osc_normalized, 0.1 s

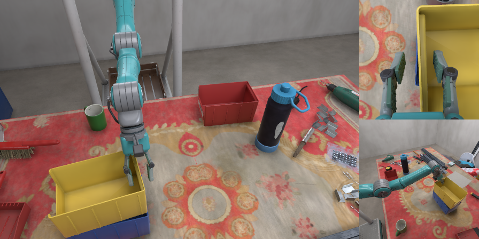R 1228 -37 217, 45 1 -89, 11 -99 5, 44. Camera 1668 -20 853, -71 15 -69, 21 98 0

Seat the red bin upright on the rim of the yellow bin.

[-0.003, 0.000, 0.010, 0.000, 0.000, 0.000, 0.08]
